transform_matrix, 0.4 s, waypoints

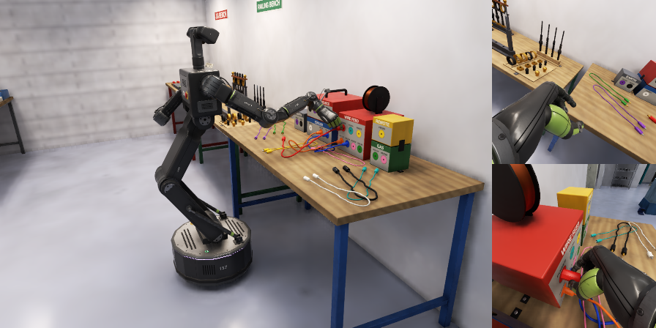R 695 -348 944, 57 0 -82, 0 -100 0, 5, tips 10 36 122, 15 66 125, 6 45 62, -10 43 56, -22 42 51. L 161 442 970, 54 -61 -58, -75 -67 -1, 19, tips 14 -23 124, 15 -71 125, 6 -43 74, -10 -40 66, -21 -39 59. Base. Camera -429 -1994 1457, 31 89 -34, 94 -34 -5
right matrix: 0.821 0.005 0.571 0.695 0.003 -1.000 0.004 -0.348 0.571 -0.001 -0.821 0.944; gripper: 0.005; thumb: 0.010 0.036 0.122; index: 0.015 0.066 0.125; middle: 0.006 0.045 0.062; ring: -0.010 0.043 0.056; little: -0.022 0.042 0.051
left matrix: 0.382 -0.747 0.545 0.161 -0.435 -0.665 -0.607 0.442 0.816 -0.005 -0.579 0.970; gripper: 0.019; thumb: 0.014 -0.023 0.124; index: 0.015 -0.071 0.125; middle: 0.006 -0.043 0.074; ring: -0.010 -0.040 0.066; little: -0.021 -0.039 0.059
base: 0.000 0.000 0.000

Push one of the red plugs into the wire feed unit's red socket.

right matrix: 0.816 0.029 0.577 0.694 0.019 -1.000 0.022 -0.347 0.578 -0.007 -0.816 0.944; gripper: 0.000; thumb: 0.015 0.054 0.115; index: 0.019 0.043 0.117; middle: 0.006 0.045 0.063
left matrix: 0.383 -0.747 0.544 0.163 -0.435 -0.665 -0.607 0.442 0.815 -0.004 -0.579 0.969; gripper: 0.020; index: 0.014 -0.071 0.125; little: -0.021 -0.039 0.060
base: 0.000 0.000 0.001
